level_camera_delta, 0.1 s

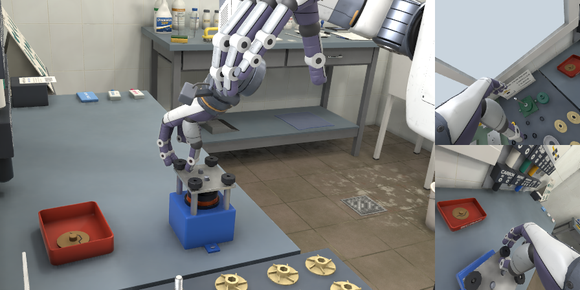R -47 367 799, 0 100 0, -79 0 62, 30, tips 16 25 124, 24 69 126, 7 69 125, -10 40 66, -22 39 60. L 64 115 475, 0 100 0, 92 0 39, 96, tips 15 12 123, 21 -106 124, 4 -106 125, -13 -107 122, -28 -104 102. Base. Camera 505, 2 38 92, 100 -6 0

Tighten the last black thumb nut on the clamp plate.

R500500500500441500501t500500500i500500500m500500500r500500500l500500500 L500500500 B500500500
